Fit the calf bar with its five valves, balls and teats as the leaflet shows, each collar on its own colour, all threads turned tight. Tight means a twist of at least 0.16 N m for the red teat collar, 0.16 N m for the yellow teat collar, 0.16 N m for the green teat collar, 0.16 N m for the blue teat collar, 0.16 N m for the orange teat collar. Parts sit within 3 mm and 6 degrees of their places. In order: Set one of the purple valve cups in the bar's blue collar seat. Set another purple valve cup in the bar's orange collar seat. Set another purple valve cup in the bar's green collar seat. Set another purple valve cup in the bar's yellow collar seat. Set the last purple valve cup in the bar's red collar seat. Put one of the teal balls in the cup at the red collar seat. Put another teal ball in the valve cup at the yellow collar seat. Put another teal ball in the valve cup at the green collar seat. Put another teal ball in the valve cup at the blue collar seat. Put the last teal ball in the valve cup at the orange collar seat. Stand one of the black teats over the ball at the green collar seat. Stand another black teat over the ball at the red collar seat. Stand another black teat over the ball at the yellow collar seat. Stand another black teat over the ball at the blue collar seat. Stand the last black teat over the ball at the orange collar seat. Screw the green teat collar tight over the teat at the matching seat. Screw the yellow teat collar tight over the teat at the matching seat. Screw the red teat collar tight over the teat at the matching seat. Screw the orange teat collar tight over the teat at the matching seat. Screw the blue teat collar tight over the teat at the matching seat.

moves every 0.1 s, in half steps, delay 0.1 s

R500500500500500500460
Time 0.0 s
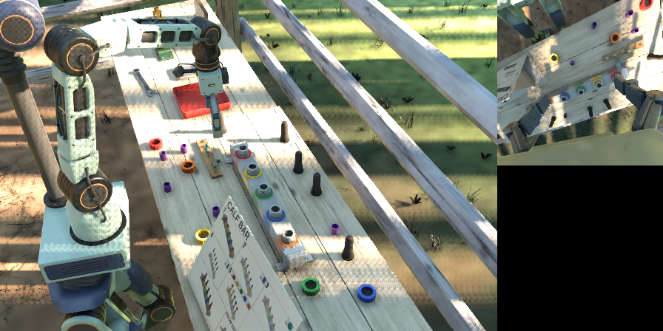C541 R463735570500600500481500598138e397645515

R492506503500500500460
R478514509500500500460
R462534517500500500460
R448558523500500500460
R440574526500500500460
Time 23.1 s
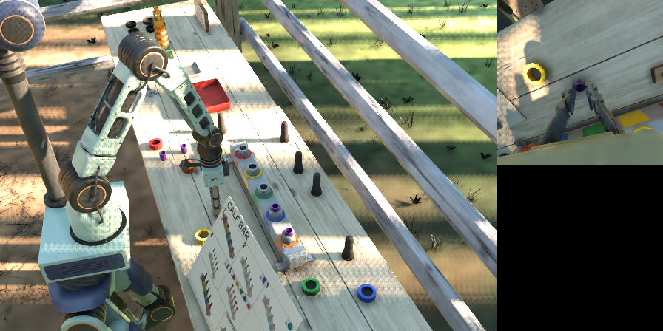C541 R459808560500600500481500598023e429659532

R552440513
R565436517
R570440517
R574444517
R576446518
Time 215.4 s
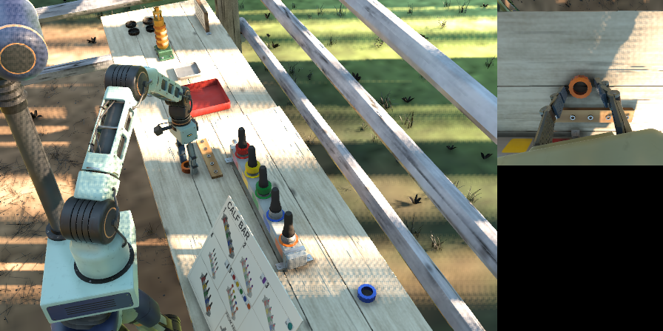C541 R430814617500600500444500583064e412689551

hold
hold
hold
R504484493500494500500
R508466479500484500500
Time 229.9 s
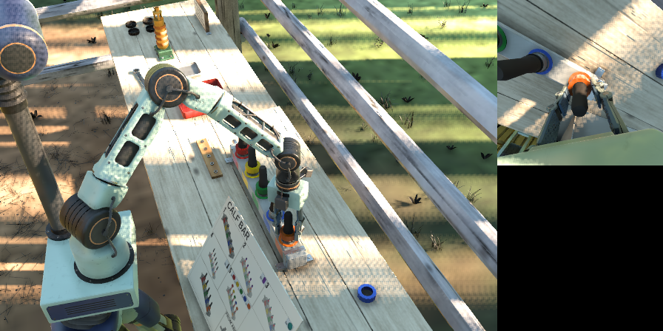C541 R513796518500600500584500445047e444671517

R500498500500568500500
R501498498500524500500
hold
R500502500500492500500
R499502502500450500500
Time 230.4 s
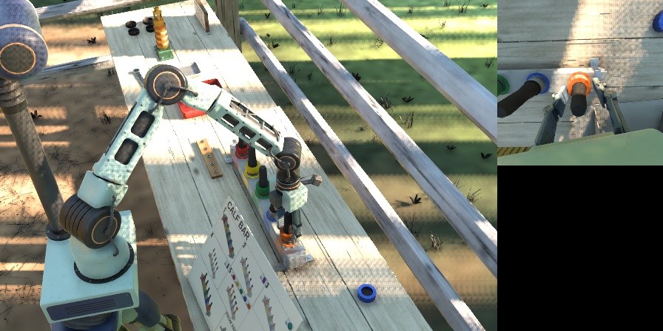C541 R513795518500600500556500417058e443673522

R500500500500404500500
R501500498500384500500
R500500500500380500500
R499500502500382500500
R500500500500382500500
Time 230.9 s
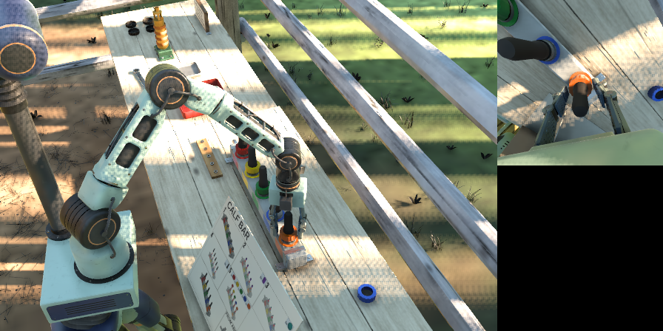C541 R513796518500600500600500493058e445670515

R498500499502382501500
R500500500502384501500
R500500500500382500500e512496472
R500500500500382500500
R500500500500384500500
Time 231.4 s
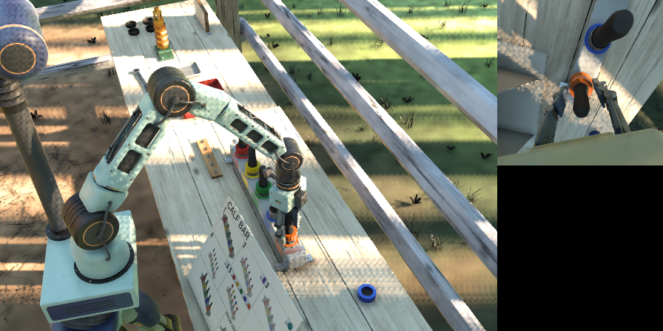C541 R513796518500600500549500587058e449667505

R501500498500382500500
R500500500502382501500
R499500502502382501500
R500500500500380500500
R500500500500382500500
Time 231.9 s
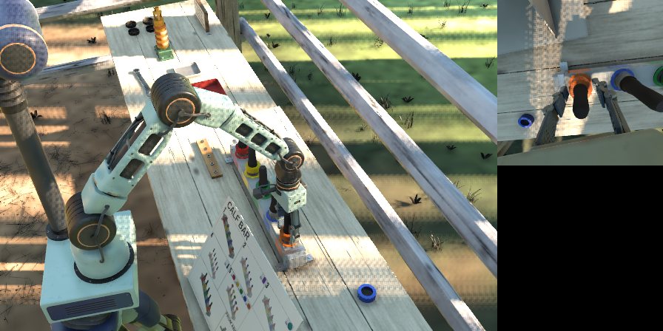C541 R513795518500600500434500575058e453666493

R500500500500384500500
R500500500500382500500
R499500502500382500500
R500500500502382501500
R500500500502384501500
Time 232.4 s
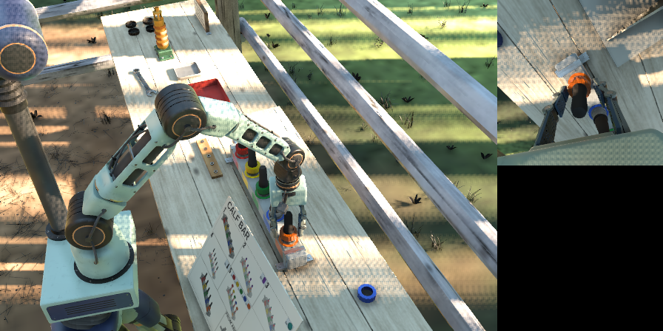C541 R513795518500600500401500485058e456667486

R500500500500382500500
R500502500500382500500
R500500500500382500500
R500500500502382501500
R497500501502382501500
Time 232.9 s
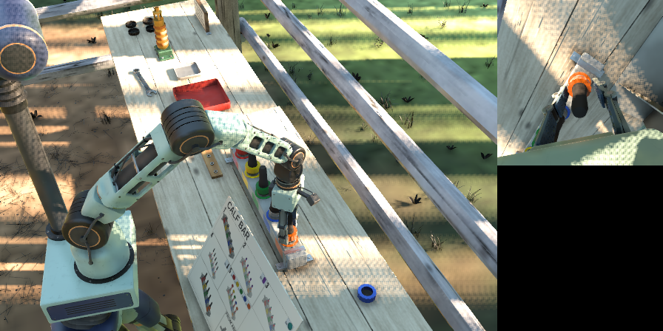C541 R513795518500600500482500402058e461671473

R500500500500384500500
R500500500500390500483
R500500500502430501500
hold
hold
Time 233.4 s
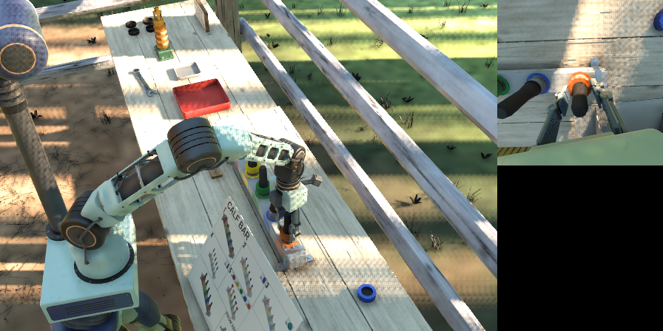C541 R513795518500600500554500416047e464675466

hold
R499500502500500500493
R499500502500500500504
hold
hold
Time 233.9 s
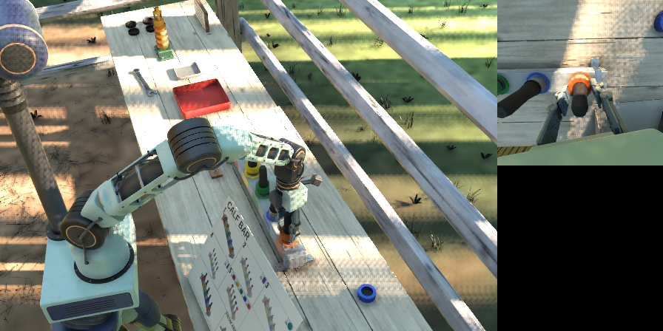C541 R513795518500600500554500416047e464675466

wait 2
R499502502500546500500
R499502502500594500500
R500502500500612500500
R500502500500610500500
R500502500498610499500
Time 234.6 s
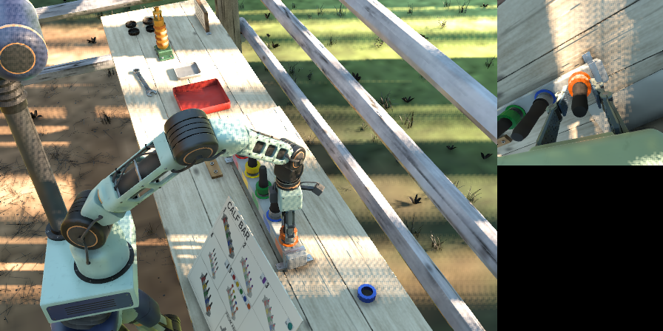C541 R513795518500600500502500400047e462672471

R501502498498612499500
R499502497500610500500
R499502497497612501500
R500502496497610501500
R498502495499610502500
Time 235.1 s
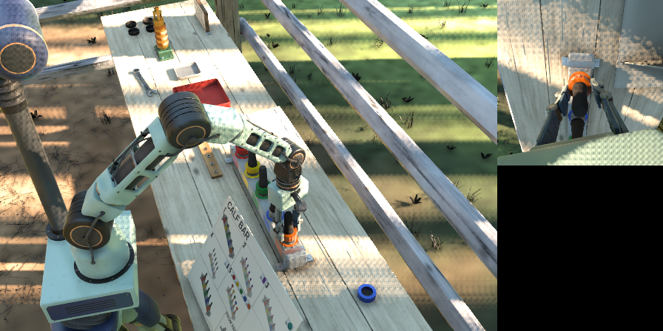C541 R513796519500600501409500458047e457668483

R498502495497610501500
R496502494497612501500
R496502494497612501500
R496502494498610504500
R496502496498610504500
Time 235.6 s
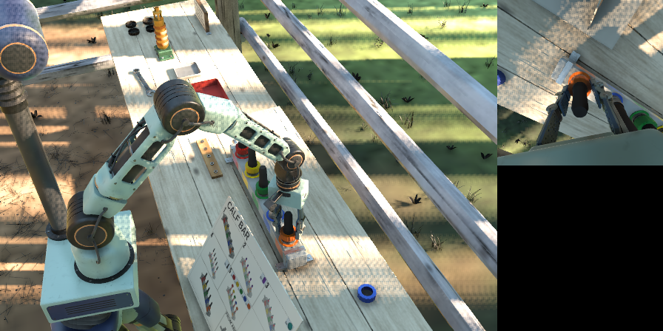C541 R514796519501600501413500549047e454667490

R494502495499612502500
R494502495499610502500
R493502496498610504500
R493502496498610504500
R493502496501610503500
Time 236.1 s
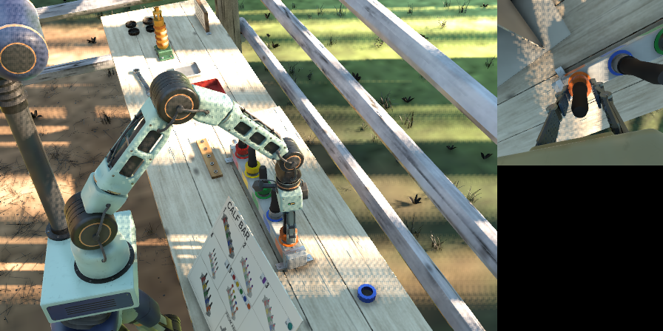C541 R514796519501600500498500600047e451667499

R495502497501612503500
R494502499499610502500
R494500499499610502500
R496500500499608502500
R496500500499610502500e486512542
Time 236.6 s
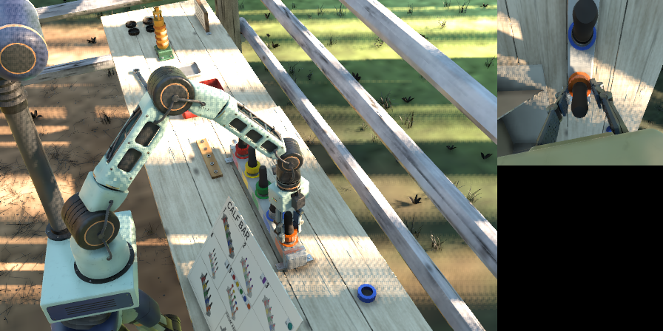C541 R514796518500600500591500542047e447669510

R496500500500610500500
R497500501500612500500
R497500501499608502500
R500500500499596502500
R500500500500580500500
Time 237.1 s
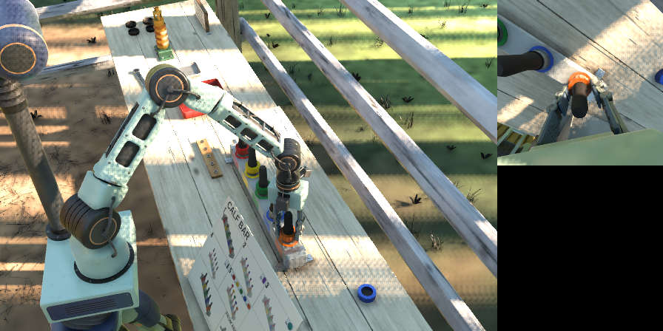C541 R513796518500600500587500451047e444672518

R500500500500574500500
R500500500500570500500
R501500498500560500500
R501500498500548500500
R501500498500532500500
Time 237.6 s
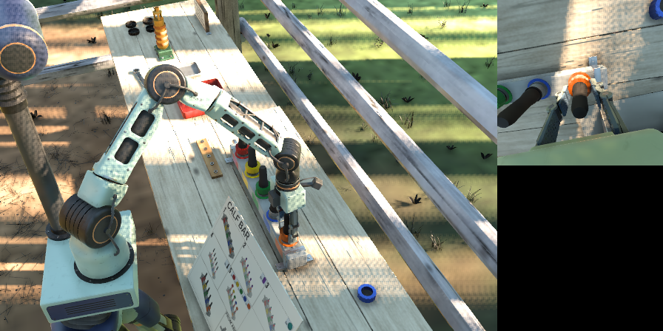C541 R513796519500600500538500408047e442675525

R500500500500490500500
hold
hold
hold
hold
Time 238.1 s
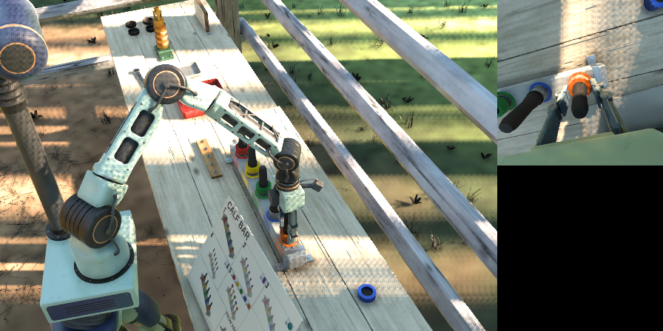C541 R513796519500600500534500406047e442675525

R500500500500496500511
hold
R500500500500498500500
hold
R500494500
R500476500
